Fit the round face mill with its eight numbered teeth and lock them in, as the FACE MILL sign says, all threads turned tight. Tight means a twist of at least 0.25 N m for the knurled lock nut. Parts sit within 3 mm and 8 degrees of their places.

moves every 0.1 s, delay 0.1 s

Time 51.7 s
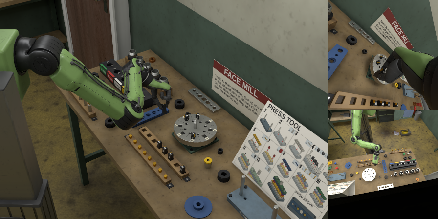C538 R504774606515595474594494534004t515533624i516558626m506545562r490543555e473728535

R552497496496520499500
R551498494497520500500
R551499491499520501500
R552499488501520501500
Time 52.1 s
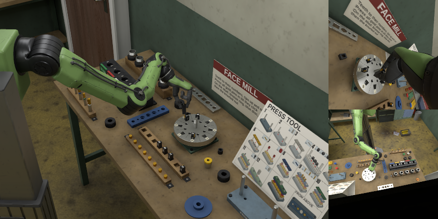C538 R528773604506594465600495503004t515533624i516558626m506545562r490543555e475723548

R550501485503518501500
R544503482505516501500
R537509480506513501500
R529513480507509499500
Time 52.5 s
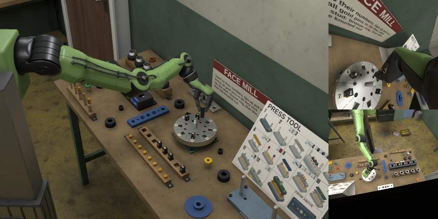C538 R548774598494595470597499477004t515533624i516558626m506545562r490543555e478714561

R518517486506504498500
R509518493505500497500
R503516498503498498500
R500512499502497499500
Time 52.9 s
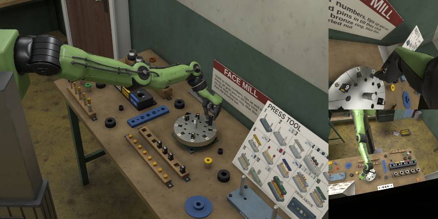C538 R554781593494597478596499472004t515533624i516558626m506545562r490543555e479710565

hold
R500502500
hold
hold
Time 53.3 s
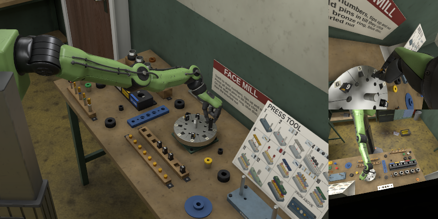C538 R555784593495598479597499474004t515533624i516558626m506545562r490543555e479710565

hold
hold
R499499500
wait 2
R499503499501500499500
R499506499501499498500t503514496
R499506499501499498500
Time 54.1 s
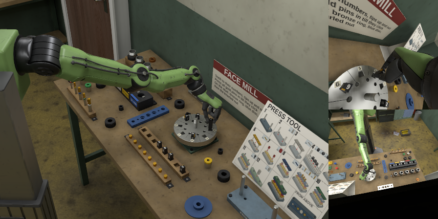C538 R554785593496598479596498474004t515533624i516558626m506545562r490543555e479711564

R500505499
R500504500501499500500
R500505500501499500500
R500505500
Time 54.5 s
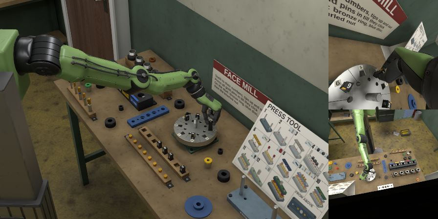C538 R554787593498598480597497475004t516532624i516558626m506545562r490543555e478712563

R500506499501499500500
hold
hold
hold
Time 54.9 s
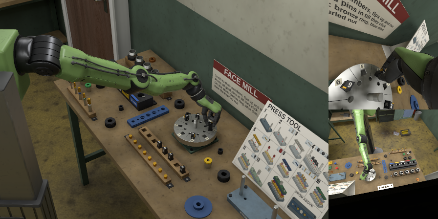C538 R555789592498598482597498476004t516532624i516558626m506545562r490543555e478712564

hold
hold
R500503500501500500500
R499506500502499500500t501514495
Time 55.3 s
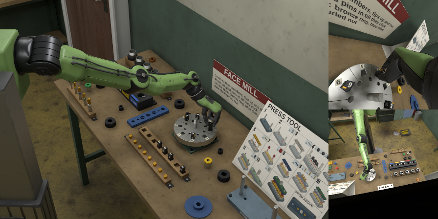C538 R555789593498598482597498476004t516532624i516558626m506545562r490543555e478712564

R499507500
R499505499501499499500t501511497i502488496
R500504499t501504500i501496499
Rt500499500i500501500
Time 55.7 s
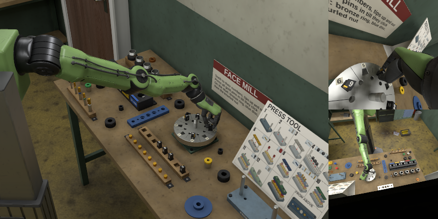C538 R554792592499599483597498478005t515532624i516558626m506545562r490543555e477713564

Rt500498500i499502500
R499500501500500500500t500497500i499503500
Rt500496500i499504500
R500499500t500496500i499507500m500499505r500498505
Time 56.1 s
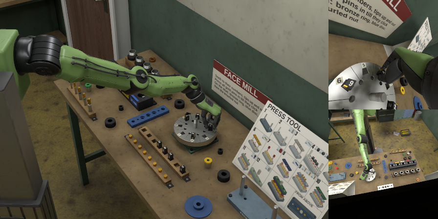C538 R554792592499599484597498478009t515529625i515561626m506545562r490543555e477713564

R500493500499502500500t500498500m500499504r500499506
R500486500498503501500m500499507r500500507
R498481500495504501500r500499505
R495479499493502500500m500501504r500499504
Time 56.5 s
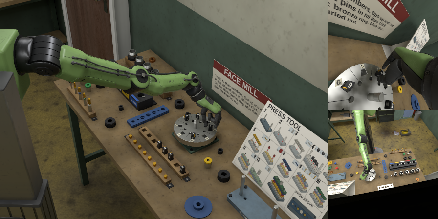C538 R554789592497598482597498475014t515526625i515568626m506544569r490542562e478712564

R490486497492497497500m500501503
R484494494492491494500i501500499m500500502
R476500491492486492500m500500502r500500501
R470501489493482492500
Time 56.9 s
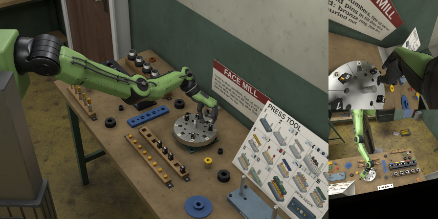C538 R551784591503596472598491480015t515526625i515568626m507544572r490541565e478717555

R464501487494479493500m500500502
R459501485495477495500
R455502483496476498500
R452503481496475501500
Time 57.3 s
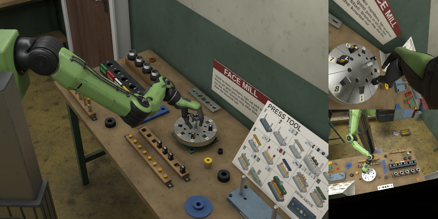C538 R535784584524591467597480514015t515526625i516568625m507544574r490541566e480721530

R450505479496476503500
R451506478496478506500
R454510477496482507500
R460513478497486508500
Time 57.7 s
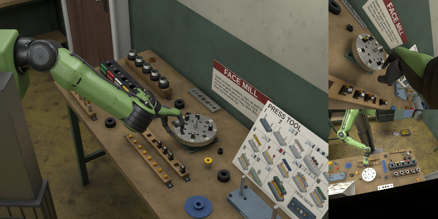C538 R517785575530591471589484543015t515526625i516568625m507544574r490541566e484711511

R474518486499492508500
R488521494500497507500
R496520498501499505500
R499514500501500503500
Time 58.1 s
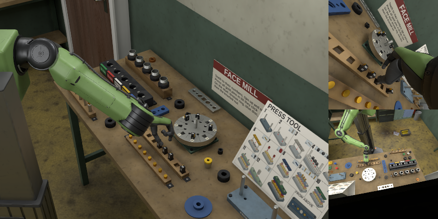C538 R506792569524593472583495556015t515526625i516568625m507544574r490541566e483709505

R500507501
hold
R499500500500500500500
hold
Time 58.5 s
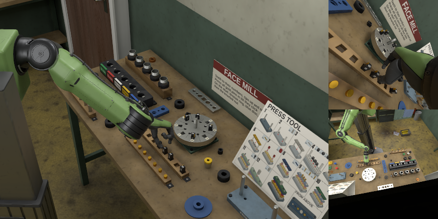C538 R505795569522594473583497555015t515526625i516568625m507544574r490541566e481712504

R500500500
hold
R500502500
R500506500499501501500
R500510500
R500513500499501502500
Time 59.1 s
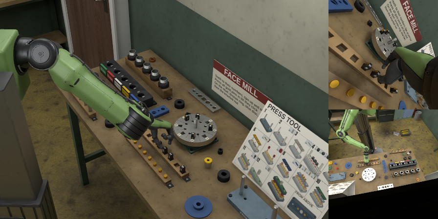C538 R505796569521594472583497555015t515526625i516568625m507544574r490541566e480713504

R500512500t500506500i500496500
R500509500500501502500
R500505500t500506500i500496500
Rt500505500i500496500
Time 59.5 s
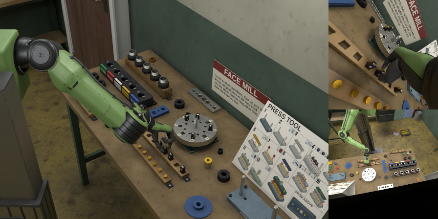C538 R505801569519594471584500554011t515529625i516566625m507544574r490541566e477717504

Rt500505499i500496500
R500500500t500501499i500496500
Rt500503499i500498499
Rt501509498i501493498m500500498r500500498
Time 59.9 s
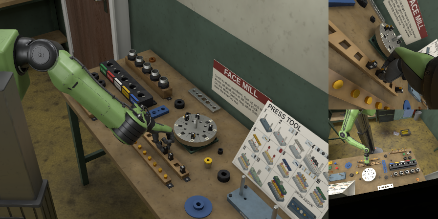C538 R505802569518594471584500554004t515534624i515562626m507544574r490541566e477718505

Rt502515496i502489496m500500497r500500497
Rt501515495i502487496m500500497r500500497
Rm500500497r500500497
Rm500500497r500500497
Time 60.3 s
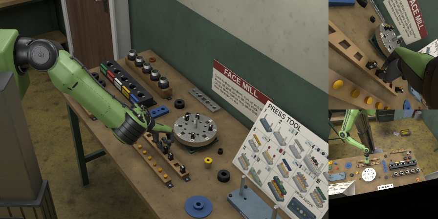C538 R505802569518594471584500554002t515535624i516561625m507544572r490541564e477718505

R499496500i502486495m500500497r500500497
R499490500500499499500m500500497r500500497
R499482501499497497500
R499474502499495495500m500500497r500501497
